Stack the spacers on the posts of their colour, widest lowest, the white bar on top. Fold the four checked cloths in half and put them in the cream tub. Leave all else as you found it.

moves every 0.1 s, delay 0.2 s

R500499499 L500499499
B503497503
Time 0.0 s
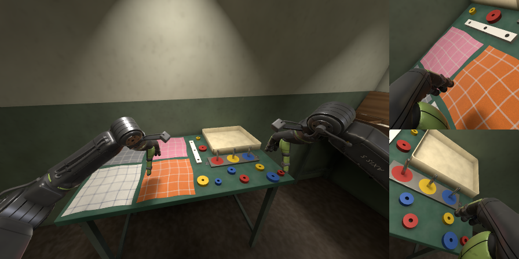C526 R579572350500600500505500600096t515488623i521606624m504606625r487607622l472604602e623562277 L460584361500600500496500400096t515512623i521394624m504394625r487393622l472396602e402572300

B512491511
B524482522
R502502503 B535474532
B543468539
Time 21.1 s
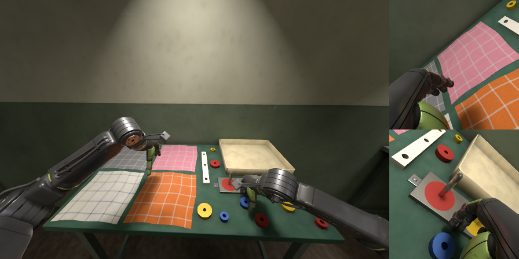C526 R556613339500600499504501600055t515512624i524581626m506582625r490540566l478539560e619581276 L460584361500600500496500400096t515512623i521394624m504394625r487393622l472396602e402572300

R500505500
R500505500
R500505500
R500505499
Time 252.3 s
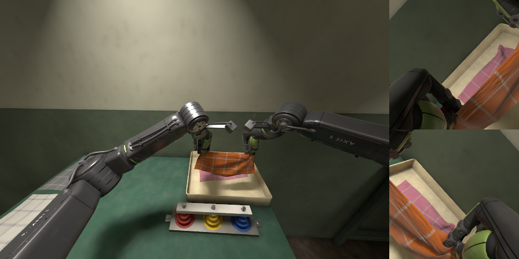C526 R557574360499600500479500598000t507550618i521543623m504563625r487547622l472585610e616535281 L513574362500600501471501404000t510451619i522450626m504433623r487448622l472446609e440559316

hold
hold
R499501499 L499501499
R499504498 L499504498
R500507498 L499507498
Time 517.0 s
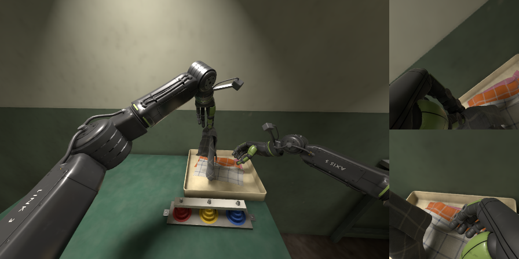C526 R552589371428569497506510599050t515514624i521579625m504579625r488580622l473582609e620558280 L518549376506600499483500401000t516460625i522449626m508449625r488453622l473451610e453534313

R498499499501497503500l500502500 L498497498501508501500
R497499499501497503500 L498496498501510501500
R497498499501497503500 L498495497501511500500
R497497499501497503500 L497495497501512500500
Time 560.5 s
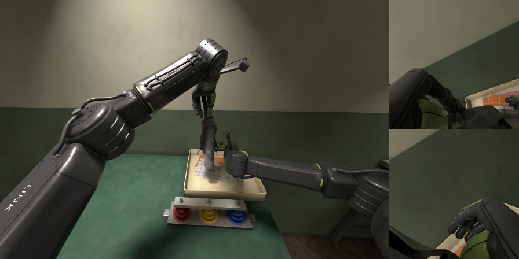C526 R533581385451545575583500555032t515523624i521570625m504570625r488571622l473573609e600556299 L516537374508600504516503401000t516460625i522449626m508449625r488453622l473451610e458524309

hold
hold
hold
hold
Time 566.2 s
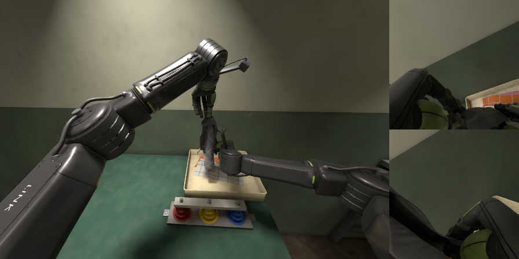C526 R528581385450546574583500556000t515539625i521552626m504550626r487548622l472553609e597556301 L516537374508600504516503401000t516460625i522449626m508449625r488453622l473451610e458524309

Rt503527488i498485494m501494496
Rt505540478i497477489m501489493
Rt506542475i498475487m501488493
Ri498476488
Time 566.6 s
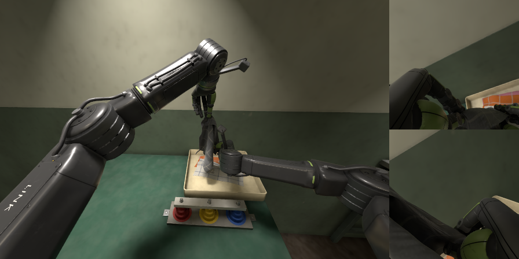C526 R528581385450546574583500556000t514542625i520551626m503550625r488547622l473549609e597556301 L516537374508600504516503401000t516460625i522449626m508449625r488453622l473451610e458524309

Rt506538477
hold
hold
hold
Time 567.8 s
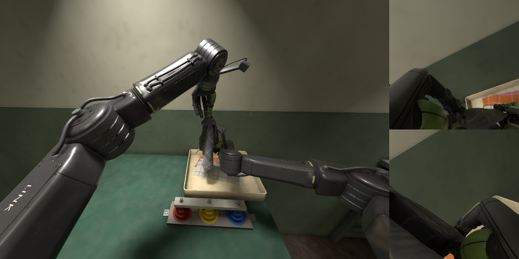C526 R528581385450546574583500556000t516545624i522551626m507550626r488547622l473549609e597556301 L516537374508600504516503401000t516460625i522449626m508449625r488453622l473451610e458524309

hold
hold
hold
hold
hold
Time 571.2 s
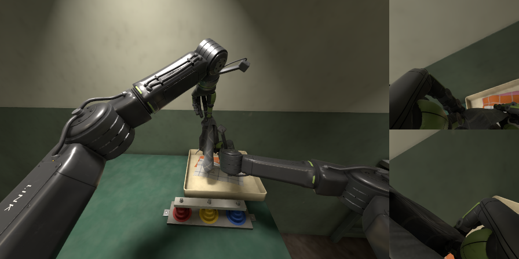C526 R529580385450547573582499557000t516545624i522551626m507550626r488547622l473549609e598555300 L516537374508600504516503401000t516460625i522449626m508449625r488453622l473451610e458523309

R512492501498494494500 L498499500500503499500
R513491501497494493500 L498499501499503499500
R514489500497493493500 L497500501499503499500
R514488499497493492500 L498500501500503499500
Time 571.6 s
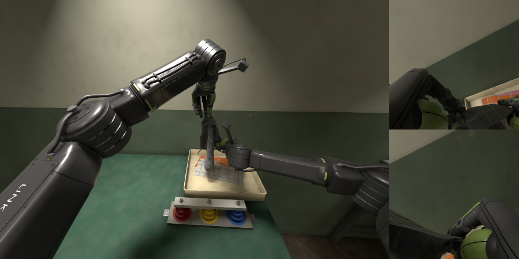C526 R534578386448553567578495563000t516545624i523551626m507550625r488547622l473549609e603551297 L516537375509600504512503401000t516460625i522449626m508449625r488453622l473451610e457522308

R515488498496492492500 L498500502500504499500
R515487497496492491500t505537478 L498500502500504500500
R515486496496491491500 L497501502500504500500
R515485496496491490500 L497501502500504499500
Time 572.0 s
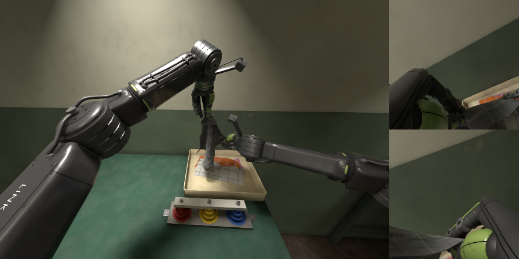C526 R541574386448562558569491572000t516545624i523551626m508551625r488547622l473549609e608546292 L516538376510599502506502400000t516459625i522449626m508449625r488453622l473451610e456523309

R514485496496491490500 L498502502500504499500
R512486495496490490500 L498503502500505499500
R512486495495490490500 L498504503499505499500
R511487496495490489500e502485493 L498506504499505499500
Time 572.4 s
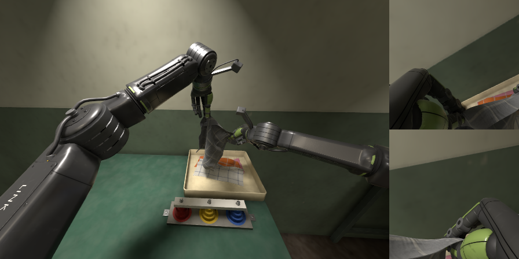C526 R547568384450573547557487581000t516546624i523552626m508551625r488547622l473549609e612540287 L515539378511599502500502400000t516459625i522449626m508449625r488453622l473451610e454525310

R510487496496490489500 L498508504500505499500
R509487496496490489500 L497508504500504499500
R507489497495490490500 L497509503500504499500
R506490498495490490500 L498511503500505499500
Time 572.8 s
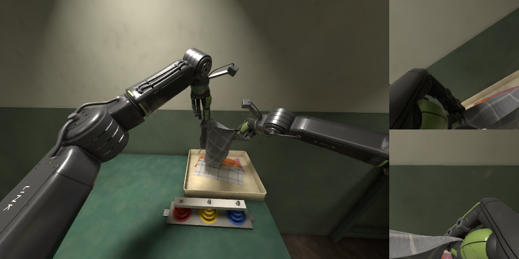C526 R553564382456583535542485589000t516546624i523552626m508551625r488547622l473549609e613535284 L515542380512599500493501400000t516459625i522449626m508449625r488453622l473451610e453527311

R504491498496490489500 L498512503500505499500
R503493499496490489500 L498513503499505499500
R502493500496490490500 L498513502499504499500
R501493500496491490500 L498513502500504499500
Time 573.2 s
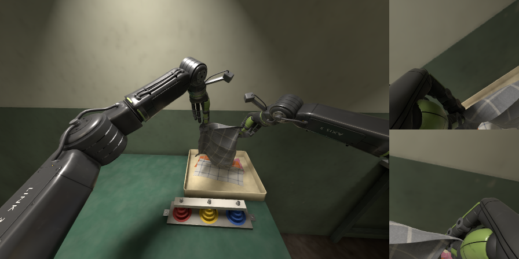C526 R556560381465591522526487596000t516546624i523552626m508551625r488547622l473549609e611532285 L515547382513599498486500401000t516459625i522449626m508449625r488453622l473451610e451532313

R500494500496491491500 L499513501500504500500
R500495501496492491500 L498513501500503500500
R499496501496492491500 L498512501
R498495501496492492500 L498511501
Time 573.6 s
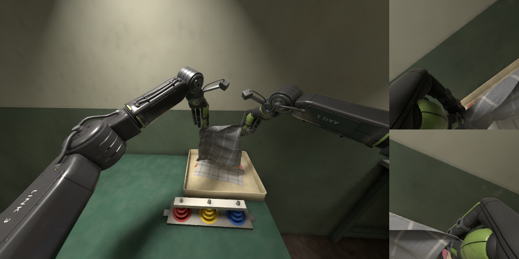C526 R557558381475596512511490599000t516546623i523552626m508551625r488547622l473549609e607530288 L515554383513599497480500402000t515459625i522449626m508449625r488453622l473451610e449536314

R497496501497493493500 L499511501
R498496501498494493500 L499510501
R498497500498494494500 L499508500e499503501
R497497500498495495500 L499508499e497502500
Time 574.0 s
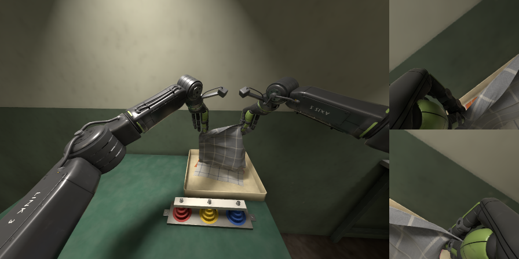C526 R557557382487599504499496600000t516546623i523552626m508551625r488547622l473549609e602528291 L514560384513599497479500402000t515459625i522449626m508449625r488453622l473451610e448539315

R497498500498496495500 L499507499
R497498500498496496500 L498505500
L498502500
hold
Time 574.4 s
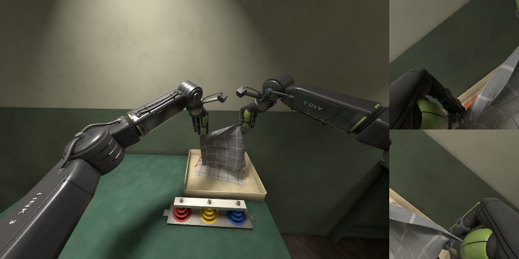C526 R557557382493600500492499600000t516546623i523552626m508551625r488547622l473549609e599527293 L515563384513599497479500402000t515459625i522449626m508449625r488453622l473451610e447540315

R499498498500500499500
hold
L499499498
R499499499
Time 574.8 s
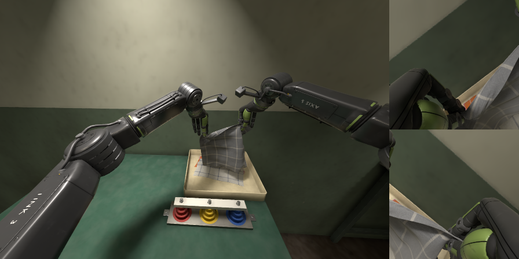C526 R557557382494600499491500600000t516546623i523552626m508551625r488547622l473549609e598527293 L514563385513599497479500402000t515459625i522449626m508449625r488453622l473451610e447540315

hold
hold
hold
hold
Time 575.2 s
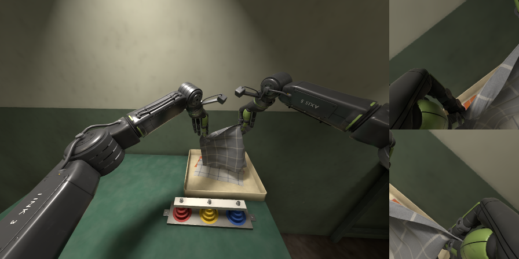C526 R557557382494600499491500600000t516546623i523552626m508551625r488547622l473549609e598527293 L514563384513599497479500402000t515459625i522449626m508449625r488453622l473451610e447540315

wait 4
R498500500502500499500 L498500500
R497501501504500498500 L498501501
R497503501505500496500 L497502501500500499500
R497504501506501495500 L497502502
R496504502507501495500 L497503503
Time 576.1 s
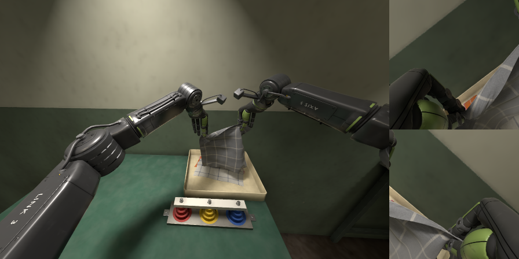C526 R556558383497600504491496600000t516546623i523552626m508551625r488547622l473549609e599527293 L514564385514599497479500402000t515459625i522449626m508449625r488453622l473451610e446541315

R496504503507500495500 L497503503
R496505503508500494500 L497504503500500499500
R496506503508501493500 L496504503
R495506502508501494500 L496504503
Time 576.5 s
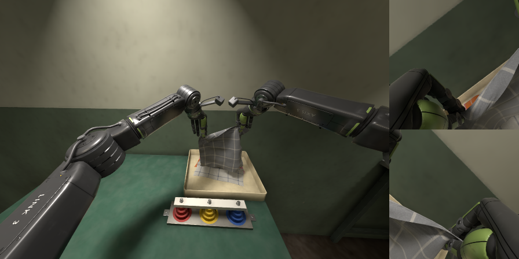C526 R556560385505599515492486599000t516547623i523552626m508551625r488547622l473549609e600527292 L513566387514599497480500402000t515459625i522449626m508449625r488453622l473451610e446542315

R495506502508500494500 L497503503
R496505502507500495500 L497503502500500499500
R496504502506501495500 L497503502
R497503502506501496500e496498502 L497502502
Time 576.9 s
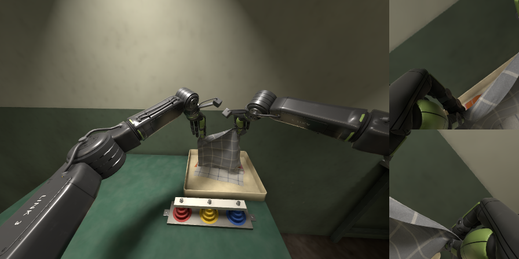C526 R554563387514596525491476597000t516547623i523552626m508551626r488547622l473549609e600527292 L512568389515599496480500402000t515459625i522449626m508449625r488453622l473451610e446543316

R497502501505500497500 L498501501
R498500500
R499500499
hold
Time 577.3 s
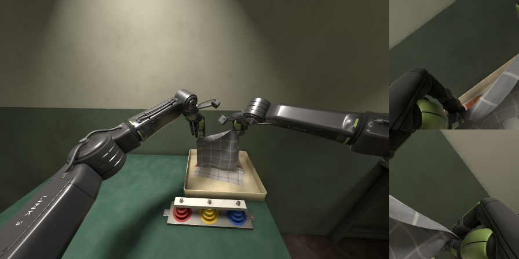C526 R554564388518593531490470595000t516547623i523552626m508551626r488547622l473549609e599526293 L512569390516599496480500402000t515459625i522449626m508449625r488453622l473451610e446544316

hold
R499499499500500499500
hold
hold
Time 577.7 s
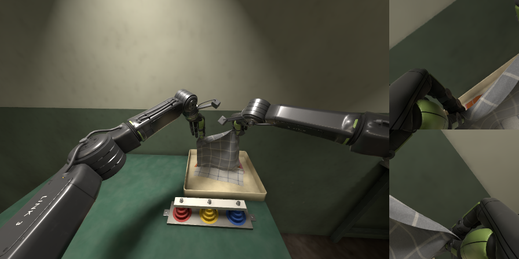C526 R554565388518593531490470595000t516547623i523552626m508551626r488547622l473549609e599526293 L512569390515599496480500402000t515459625i522449626m508449625r488453622l473451610e446544316

Li496525487
hold
hold
hold
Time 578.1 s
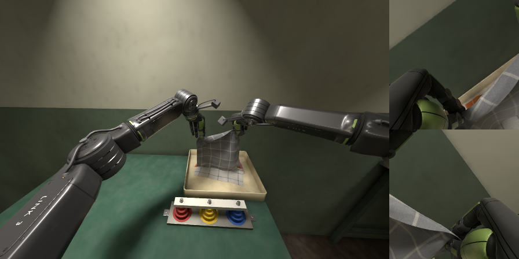C526 R554565388518593531490470595000t516547623i523552626m508551626r488547622l473549609e599526293 L512569390515599496480500402000t515459625i522449626m508449625r488453622l473451610e446544316

L499499499
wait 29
R499500496 L499501496
R499503493 L499504494
R500505491 L499506492
R499506490 L499506491
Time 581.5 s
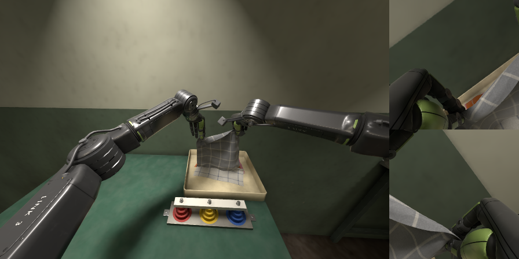C526 R554566387518593531490470595000t516547623i523552626m508551626r488547622l473549609e600527292 L512570389515599497480500402000t515459625i522449626m508449625r488453622l473451610e445545316

R499507489 L498507490
R499508488 L498509489
R499509487 L498510488500501499500
R498510486 L499510487
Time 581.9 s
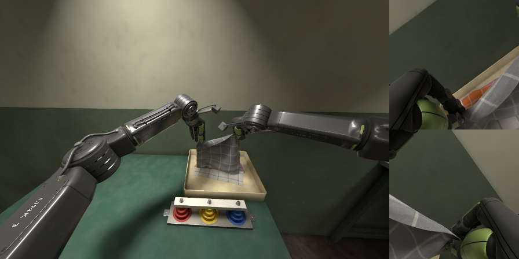C526 R554569383518593531490470595000t516547623i523552626m508551626r488547622l473549609e602528291 L511574385516599497480500402000t515459625i522449626m508449625r488453622l473451610e441547316

R499510485 L499510486500500500500
R499510484 L498511485
R499511484 L498512484
R499512483 L498512484
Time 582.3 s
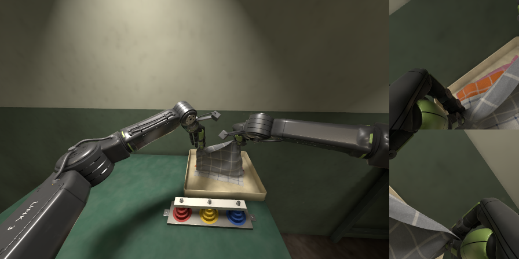C526 R553574377518593531490470595000t516547623i523552626m508551626r488547622l473549609e606529289 L511579380516599497479500402000t515459625i522449626m508449625r488453622l473451610e436551316

R499512483 L498512485e490503498
R499512483e504502497 L499512484e491504498
R499512483e503501498 L499511484
R498510484e504502498 L499511485
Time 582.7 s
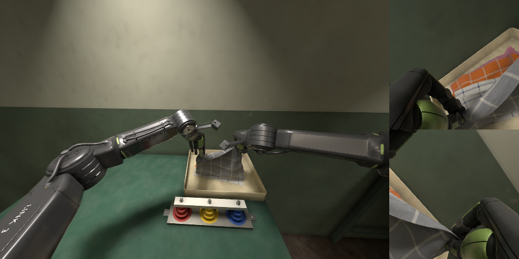C526 R553579370519593531490470595000t516547623i523552626m508551626r488547622l473549609e609530287 L511584373516599497479500402000t515459625i522449626m508449625r488453622l473451610e431552315

R499512484e504506498 L498513486
R499511484499501500500 L498512485
R499511484 L498511485
R499510485 L498510487
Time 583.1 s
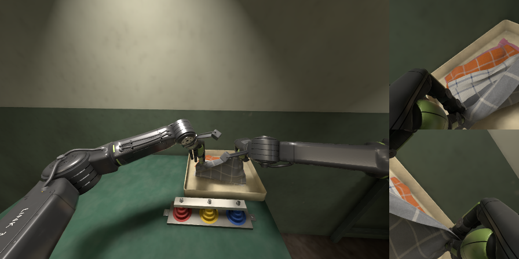C526 R553585363518593531491470595000t516547623i523552626m508551626r488547622l473549609e611532286 L510590367516599497479500402000t515459625i522449626m508449625r488453622l473451610e428556314

R499509487500500499500 L499510488
R499508488 L499509488500501500500
R499508489 L499507489
R499507490 L499506491
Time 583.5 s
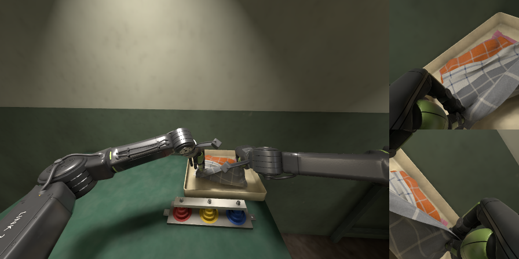C526 R553589358519593531491471595000t516547623i523552626m508551626r488547622l473549609e612534285 L510595362516599497479500402000t515459625i522449626m508449625r488453622l473451610e425559313

R499505491 L499506492
R499504493 L499505493
hold
R500500498
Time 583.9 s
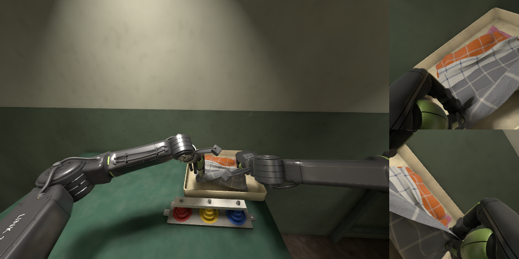C526 R553592354519593531491471595000t516547623i523552626m508551626r488547622l473549609e613536285 L510598359516599497479500402000t515459625i522449626m508449625r488453622l473451610e424560313

hold
R499498499
R499498499
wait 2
L500499500
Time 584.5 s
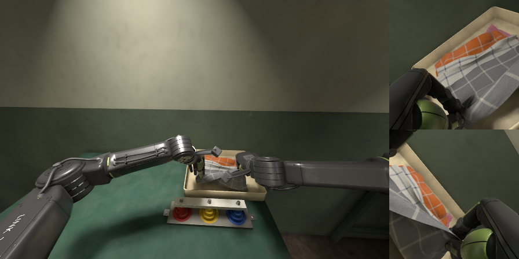C526 R553593354519593530491471595000t516547623i523552626m508551626r488547622l473549609e613536285 L510598359516599497479500402000t515459625i522449626m508449625r488453622l473451610e424560313

hold
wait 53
R499499501499499501500 L499499500499499500500
R500499503499499502500 L500499502498499500500
R501500504498499503500 L500499504498500500500
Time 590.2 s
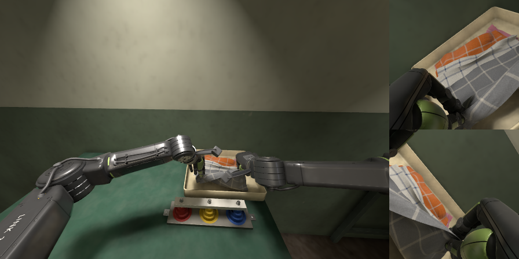C526 R553593354519593530491471595000t516547623i523552626m508551626r488547622l473549609e614536284 L510598359516599497479500402000t515459625i522449626m508449625r488453622l473451610e424560313

R500501505498499503500 L500499505498500500500
R500501506497499503500 L500500506497500500500
R501502507496499504500 L500500507497500500500
R501502508496499504500 L500501508497500500500
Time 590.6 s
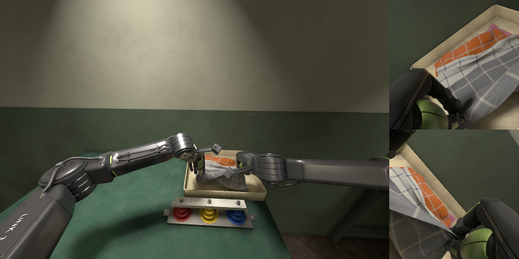C526 R553593356514595528490474596000t516547623i523552626m508551626r488547622l473549609e614537284 L510598361516599493479497402000t515459625i522449626m508449625r488453622l473451610e426560314

R501503508496499504500 L501501507497500500500
R501504509495499505500 L501502508497500500500
R501504509494499505500 L500502508497500500500e507496502
R501504510493499505500 L500503508497500500500e508498502
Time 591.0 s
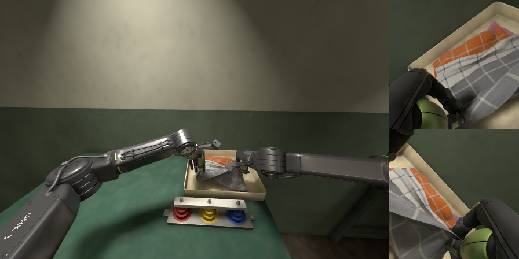C526 R553595360507597521491479597000t516547623i523552626m508551626r488547622l473549609e615538284 L511599365515598488479492403000t515459625i522449626m508449625r488453622l473451610e429561314

R501506510493499505500 L500503509497500501500
R501508510492499505500 L501506509496500501500
R502508510491500505500 L501506508497500501500
R502507509492500504500 L501506507498500500500
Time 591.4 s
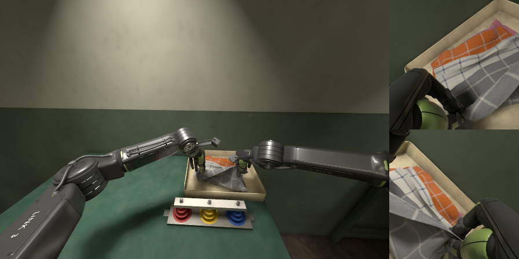C526 R554599364500599511490489599000t516547623i523553626m508551626r488547622l473549609e613539286 L511602369514598483479486403000t515459625i522449626m508449625r488453622l473451610e433561315

R501508507492500503500 L501506506498500500500
R500509506493500502500 L500505506
R500508506493500501500 L500505505499500501500
R500508505494500501500 L500506503
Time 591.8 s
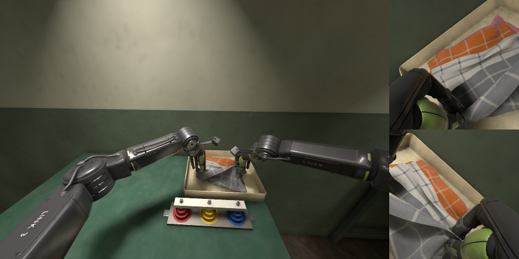C526 R555603368494600498491501600000t516547623i523553626m508551626r488547622l473549609e610541289 L512605372514597479479482404000t515459625i522449626m508449626r488453622l473451610e436562316

R500508504494500501500 L500506503
R500507503495500501500 L500505502
R500506503496500501500 L500504502499500500500
R500504502496500500500 L499503501
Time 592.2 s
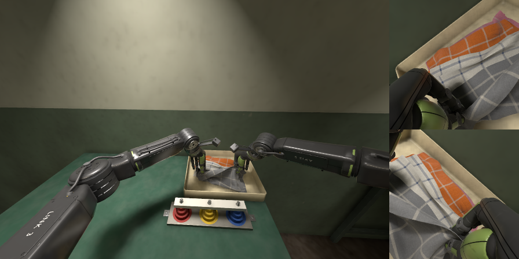C526 R555607370492599488490511599000t516547623i523553626m508551626r488547622l473549609e607543292 L512608374513597478479481404000t515459625i522449626m508449626r488453622l473451610e438563316

R500504501497500500500 L500502500
L499501500
L499500499
hold
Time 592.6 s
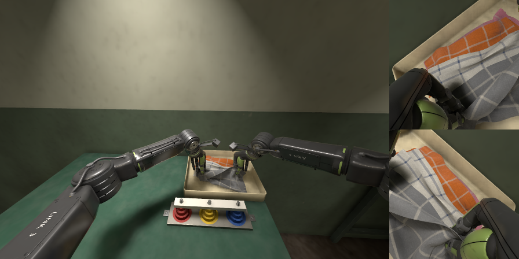C526 R555610371491598483490516598000t516547623i523553626m508551626r488547622l473549609e606544293 L513610374513597477479480404000t515459624i522449626m508449626r488453622l473451610e439564316

hold
hold
hold
hold
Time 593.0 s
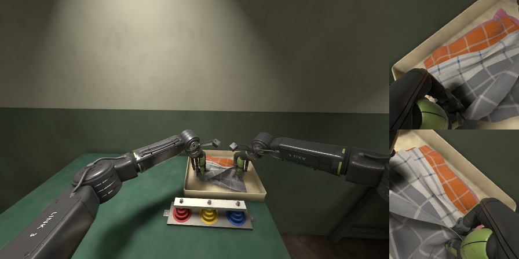C526 R555610371491598484490515598000t516547623i523553626m508551626r488547622l473549609e606544293 L513610374513597477479480404000t515459624i522449626m508449626r488453622l473451610e439564316

hold
hold
hold
hold
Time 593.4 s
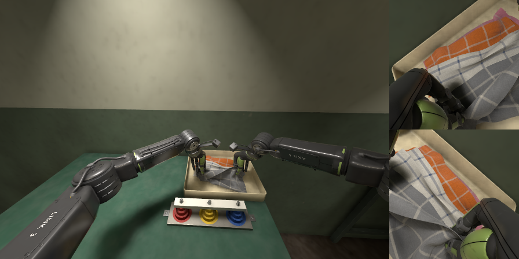C526 R555610371491598484490515598000t516547623i523553626m508551626r488547622l473549609e606544293 L513610374513597477479480404000t515459624i522449626m508449626r488453622l473451610e439564316

hold
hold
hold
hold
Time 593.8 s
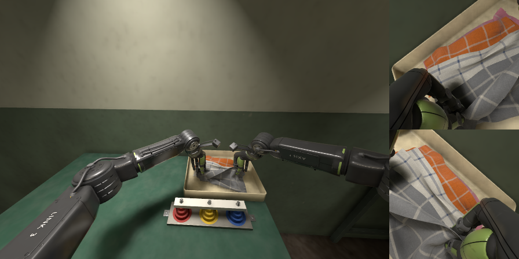C526 R555610371491598484490515598000t516547623i523553626m508551626r488547622l473549609e606544293 L513610374513597477479480404000t515459624i522449626m508449626r488453622l473451610e439564316

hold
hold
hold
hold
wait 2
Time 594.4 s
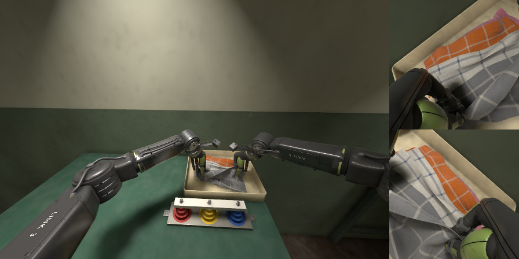C526 R555610371491598484490515598000t516547623i523553626m508551626r488547622l473549609e606544293 L513610374513597477479480404000t515459624i522449626m508449626r488453622l473451610e439564316

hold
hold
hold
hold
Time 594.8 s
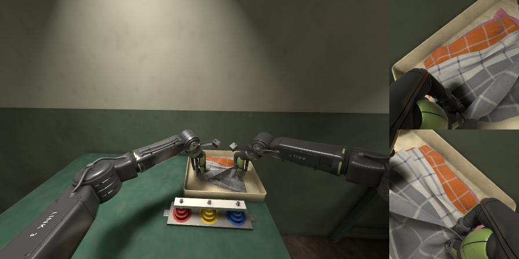C526 R555610371491598484490516598000t516547623i523553626m508551626r488547622l473549609e606544293 L513610374513597477479480404000t515459624i522449626m508449626r488453622l473451610e439564316

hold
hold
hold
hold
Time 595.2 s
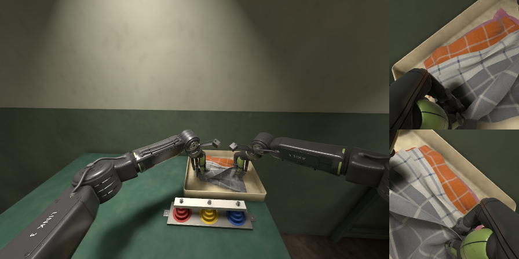C526 R555610371491598484490516598000t516547623i523552626m508551626r488547622l473549609e606544294 L513610374513597477479480404000t515459624i522449626m508449626r488453622l473451610e439564316

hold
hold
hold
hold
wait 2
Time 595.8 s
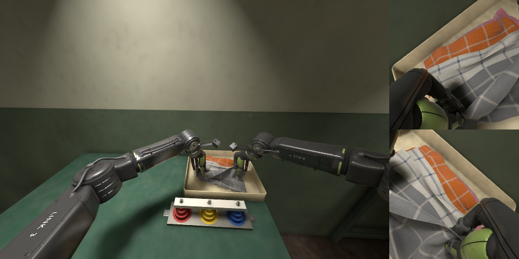C526 R555610371491598484490516598000t516547623i523552626m508551626r488547622l473549609e606544294 L513610374513597477479480404000t515459624i522449626m508449626r488453622l473451610e439564316

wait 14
R499497498 L499495498
R499495497500501499500 L499491496
R498492497 L498488495
R498491496501500500500 L498487494
R498491494502500500500 L499486492
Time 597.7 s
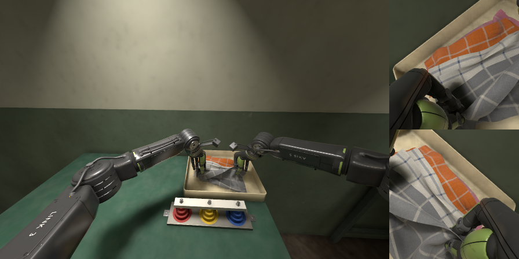C526 R555609370492598484491516598000t516547623i523553626m508551626r488547622l473549609e606543293 L512608374513597477479480404000t515459624i522449626m508449626r488453622l473451610e438563316

R498490493502500500500 L499486490
R498490492502500500500 L498487488
R498490491502500500500 L497489486
R498489489502500500500 L497490483e491494499
